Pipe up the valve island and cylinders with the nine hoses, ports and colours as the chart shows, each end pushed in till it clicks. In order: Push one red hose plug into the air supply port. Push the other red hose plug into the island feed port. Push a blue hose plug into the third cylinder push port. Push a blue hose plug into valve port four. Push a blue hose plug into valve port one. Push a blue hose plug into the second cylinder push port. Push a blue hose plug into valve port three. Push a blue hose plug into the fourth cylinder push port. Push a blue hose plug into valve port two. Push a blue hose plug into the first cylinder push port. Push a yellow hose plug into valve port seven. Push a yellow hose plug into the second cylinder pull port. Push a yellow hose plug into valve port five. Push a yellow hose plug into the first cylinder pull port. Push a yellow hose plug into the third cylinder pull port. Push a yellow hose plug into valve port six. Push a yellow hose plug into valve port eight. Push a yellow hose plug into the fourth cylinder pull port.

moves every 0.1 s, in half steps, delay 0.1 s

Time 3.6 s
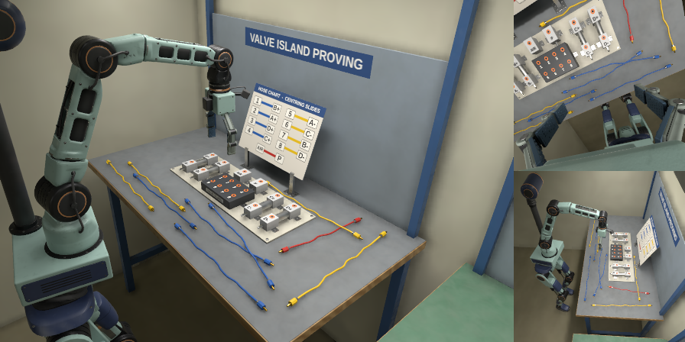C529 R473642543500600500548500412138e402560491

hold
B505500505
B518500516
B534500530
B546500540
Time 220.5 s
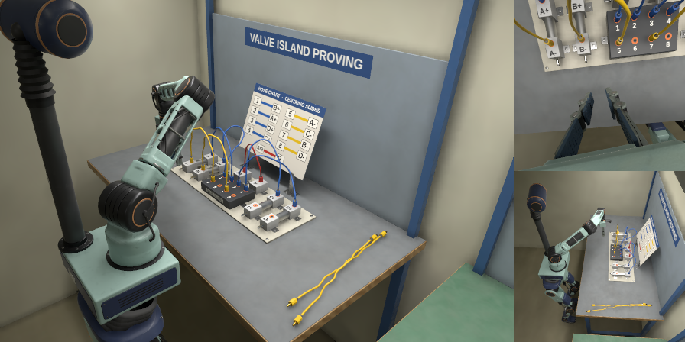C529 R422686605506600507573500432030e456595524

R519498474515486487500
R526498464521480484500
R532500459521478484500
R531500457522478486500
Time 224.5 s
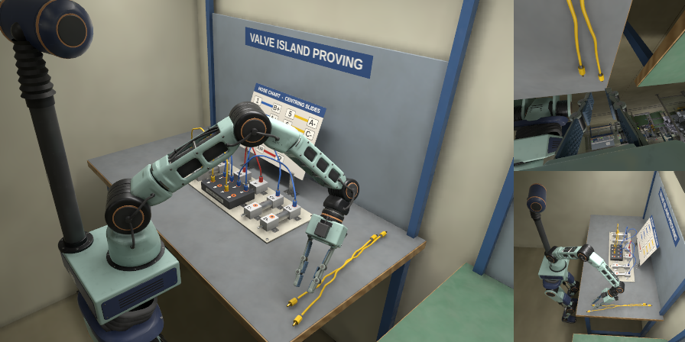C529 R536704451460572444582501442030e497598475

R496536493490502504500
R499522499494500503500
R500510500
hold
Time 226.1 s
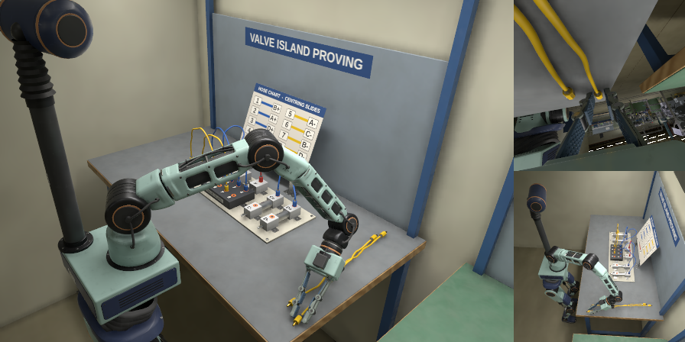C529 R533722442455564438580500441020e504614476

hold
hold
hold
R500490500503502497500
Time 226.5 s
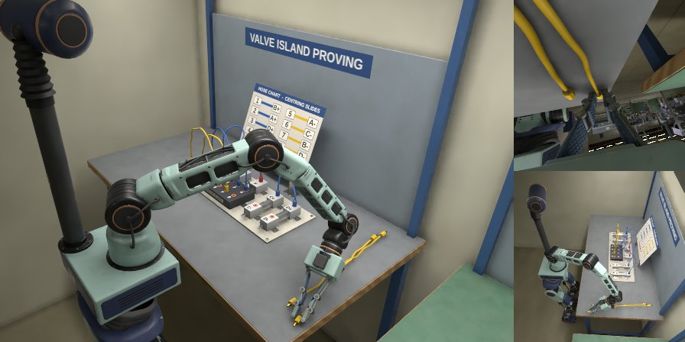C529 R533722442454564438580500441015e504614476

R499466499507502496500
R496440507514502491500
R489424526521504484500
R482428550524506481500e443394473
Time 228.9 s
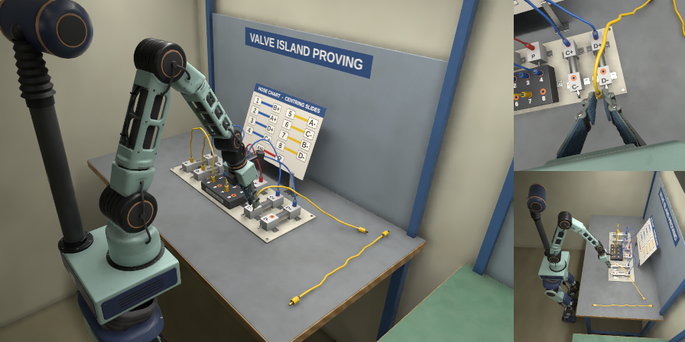C529 R498693542529592526567500425015e444559481

R487500548510502487500
R488500547510502487500
R492502551513504484500
R506510559515504481500
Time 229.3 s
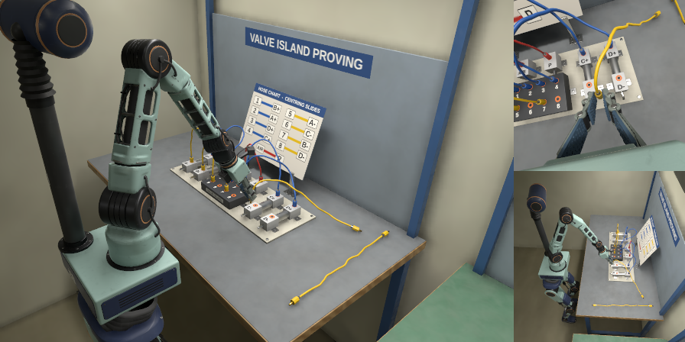C529 R495693553538587533565500424015e434561491

R518516565518504479500
R519528546514502483500
R514538522508502489500
R509534506
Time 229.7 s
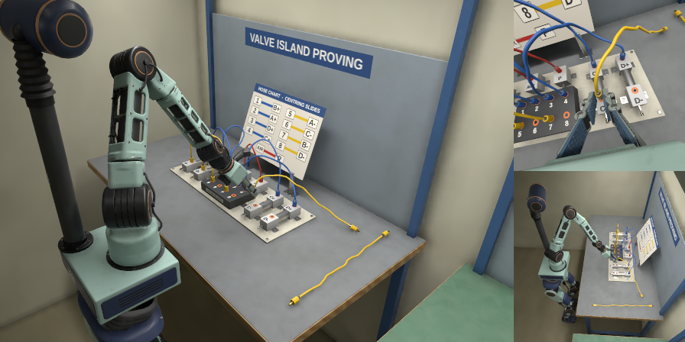C529 R498698564549577540564500423015e420571510

R503524500
hold
R500506500
R500502500
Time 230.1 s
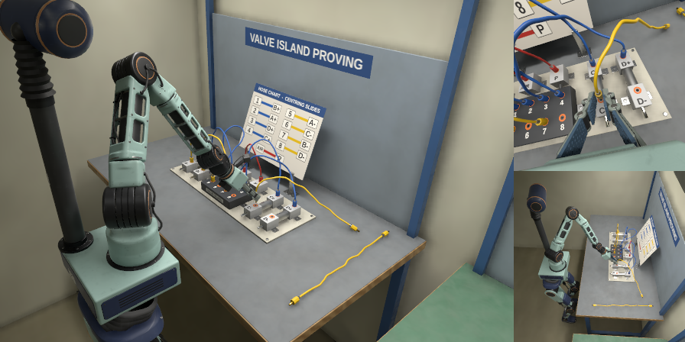C529 R499703564550576541563500422015e418576517

hold
hold
hold
R497506500501500499500
R497512500504500499500
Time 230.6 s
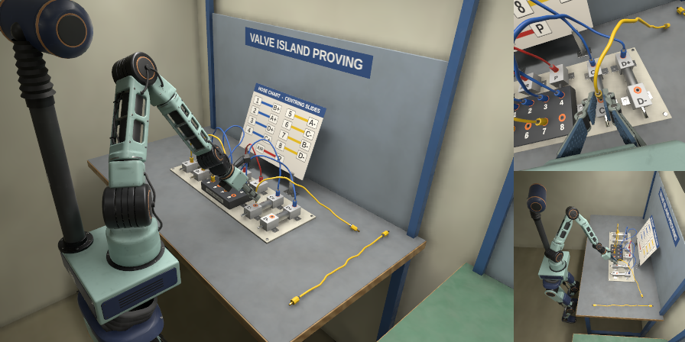C529 R499703564550577541563500422015e418576517

R497512500
R499508501
R500508500
R500512500
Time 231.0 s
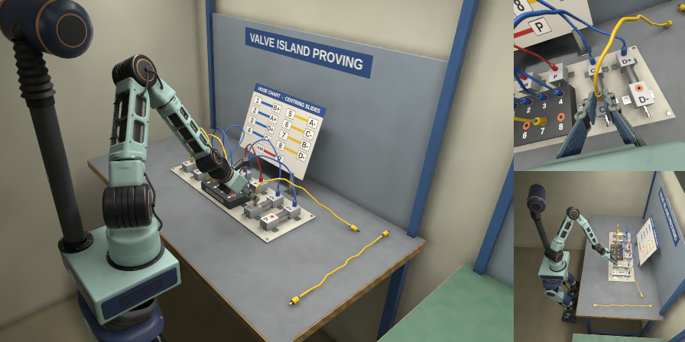C529 R498705564550576542563501422015e417579519

R500516500e497514514
R500516500499500501500e499514513
R500514500
hold
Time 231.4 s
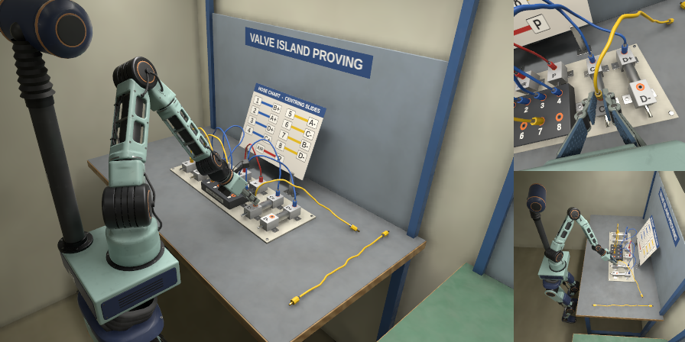C529 R498708564550576542563502422015e417581521

hold
hold
hold
hold
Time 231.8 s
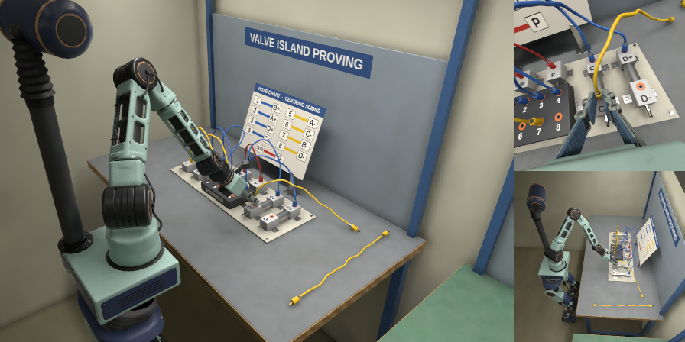C529 R498708564550576542563502422015e417581522

R499514499
R499520499497498503500
R499526499
R499532499
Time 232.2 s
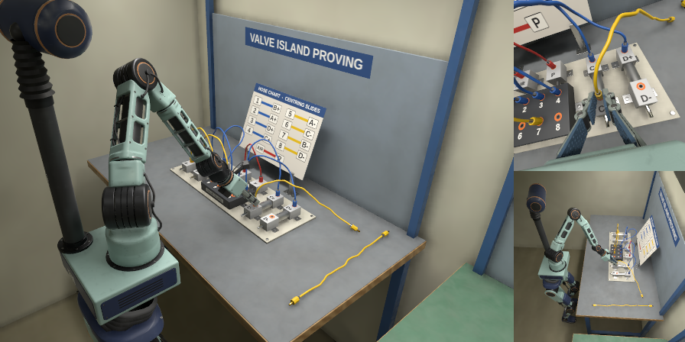C529 R498709564550575543563502423015e417582522

hold
R497522497
hold
hold
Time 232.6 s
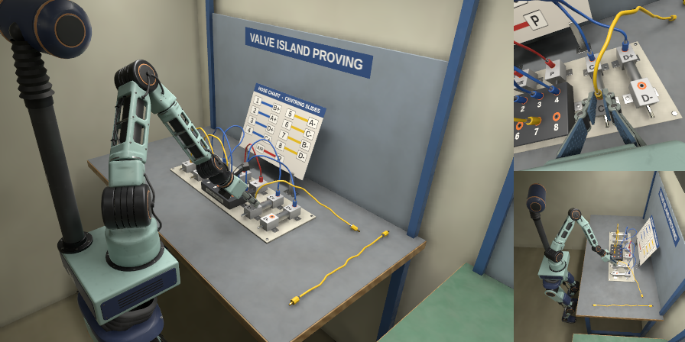C529 R498710564550575543564502423015e417583523

R499512499496500501500
R499502499497500500500
R499498499
hold
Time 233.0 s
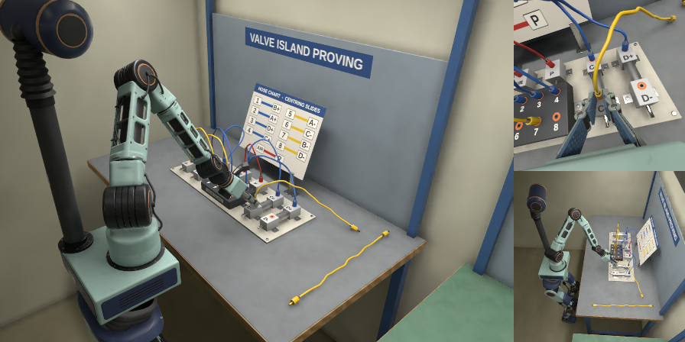C529 R498710564550575543563501423015e417583523

R499496499
hold
hold
hold
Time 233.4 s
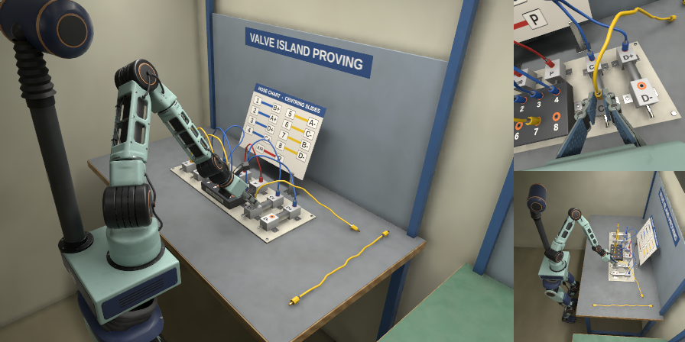C529 R498710564550576542564501423015e417583523

hold
hold
R499496499500500500514
hold
hold
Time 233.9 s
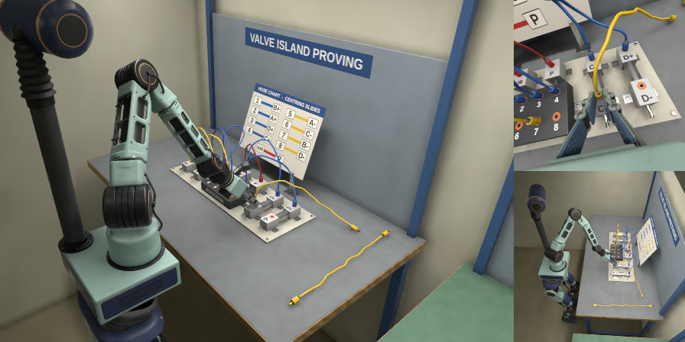C529 R498710565550576542564501423018e417583523

hold
R500502500
hold
R497496497
R489482489496496501500
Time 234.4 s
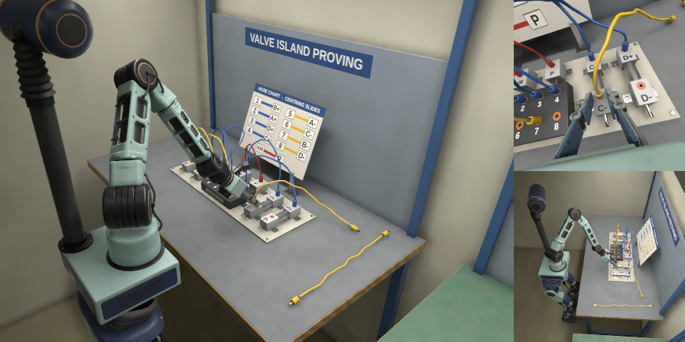C529 R498709564550576542564501423030e417582522

R484468482493488504500
R490458473490480510500
R501458470489474511500
R515470479490476510500e582452424
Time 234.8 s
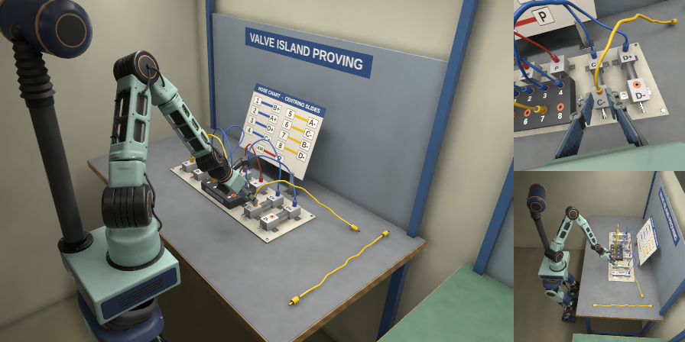C529 R495703561544579543570500429030e423572512

R524484487489478509500e578472440
R527490493490480507500e583482441
R525492491493484507500e573488445
R523492494494488506500
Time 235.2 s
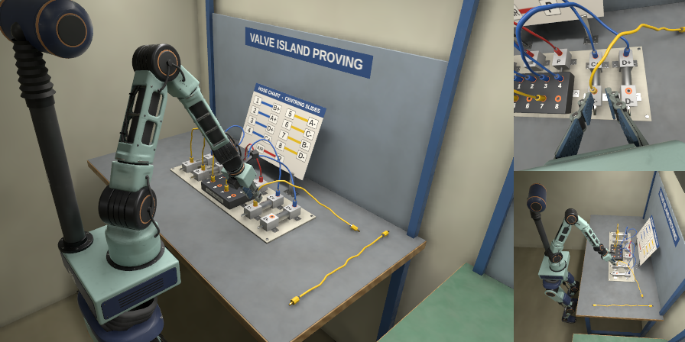C529 R500698557531585543581500442030e440565497

R520494500496488501500
R520496497496490501500e524502487
R517498497493490504500e510504501
R521496495493488504500e499506516
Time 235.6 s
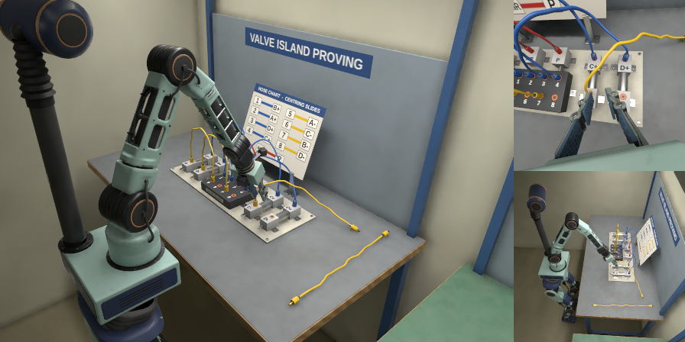C529 R504697556525587542586500449030e449564491

R531496494490480504500e493514533
R547492495486472506500
R556494494482470507500
R561496492482468507500
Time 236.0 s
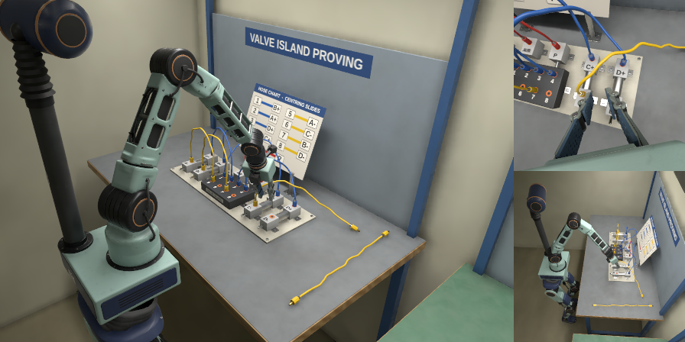C529 R512695555516591538593500462030e449567497

R561496492482468504500
R562494493480468503500
R558496495482468502500
R558498495482468499500
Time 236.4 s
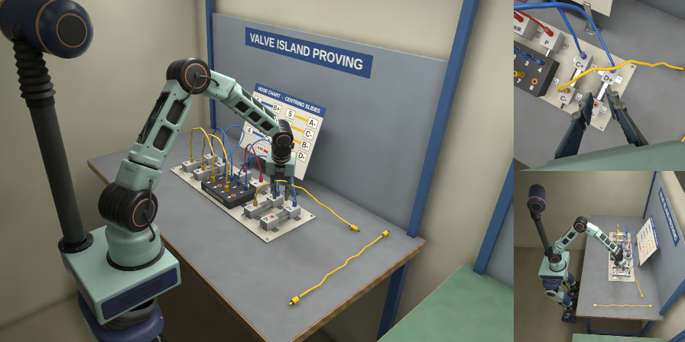C529 R525694553503597526599500486030e457576505

R559498496482470499500e534552533
R559496496482470499500e529560542
R558498498482468496500e525564544
R558500498483468495500e523568539
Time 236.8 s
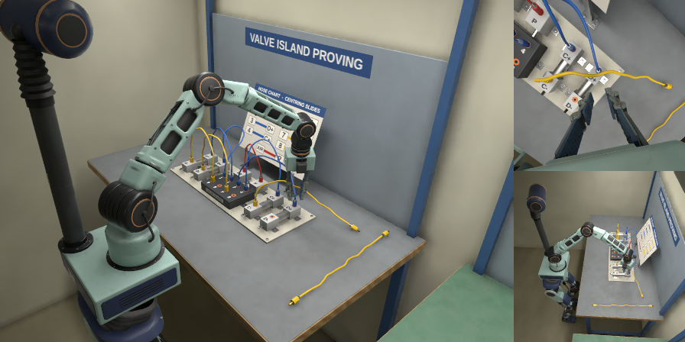C529 R539694552498599511599501510030e465588512

R558500498483470495500e525570535
R558500498482470493500e529568525
R557500496483468492500e529566519
R555502495483468492500e526566514
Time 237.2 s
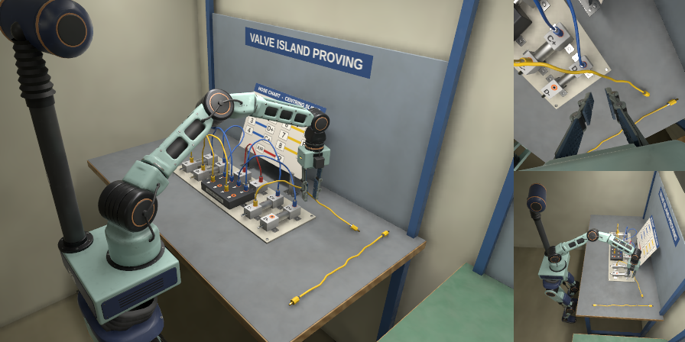C529 R551693551501600497594500534030e472604520

R557504496483468489500e524562510
R555506495484468487500e525550502
R554504494484468487500e521546498
R554504494486468486500e518540501
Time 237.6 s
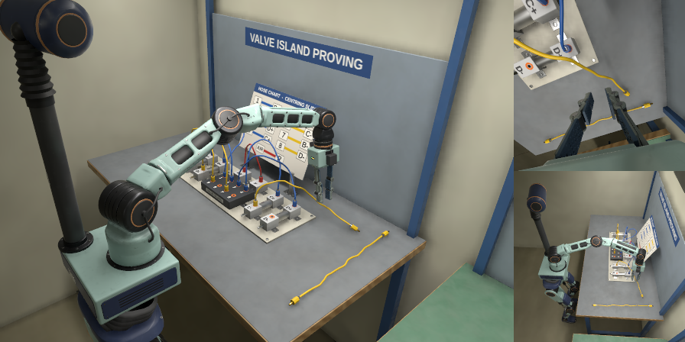C529 R563694550509598485583500556030e478617521

R551510496486468486500e510532501
R549512495487468485500e503524508
R548514494488468483500e488520519
R545520494488468483500
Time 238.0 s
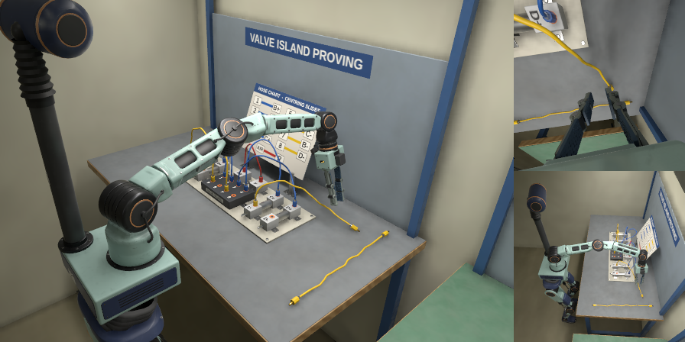C529 R575696548523595478567501575030e481625521

R537532494490468482500
R530542493491470483500
R518542493493474485500
R510540496496480487500
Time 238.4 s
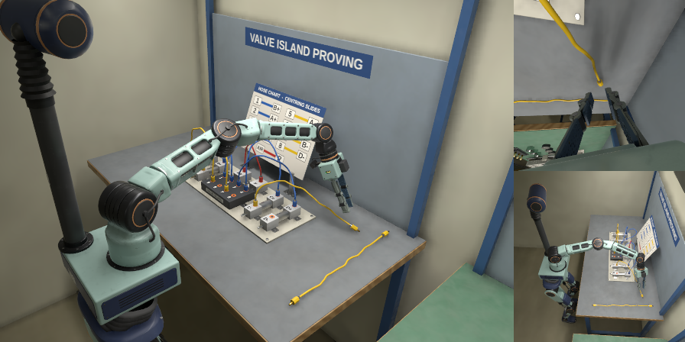C529 R583703546540589479547500588030e475628526

R504528499497488492500
R501518499499494496500
hold
hold
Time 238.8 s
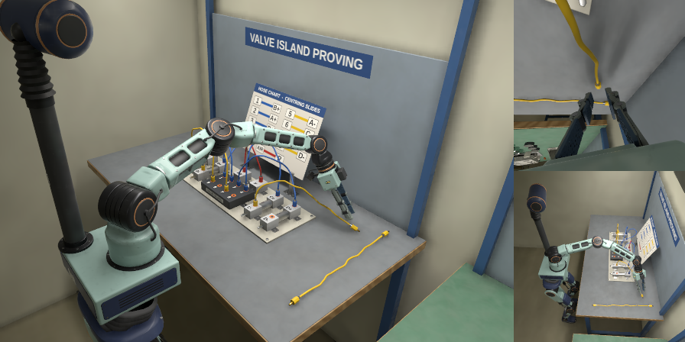C529 R585710546547586481537500593030e471629530

hold
R500502500
hold
R500500500
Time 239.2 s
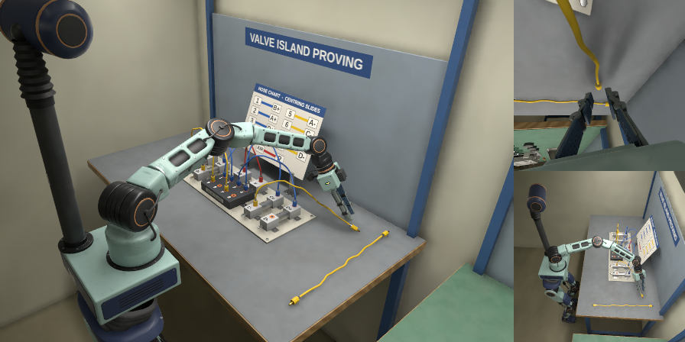C529 R585710546548586481537500593030e471629530

R500500500500500500497
R507514498500506500500
R514532497500514500500
R518542496501516501500
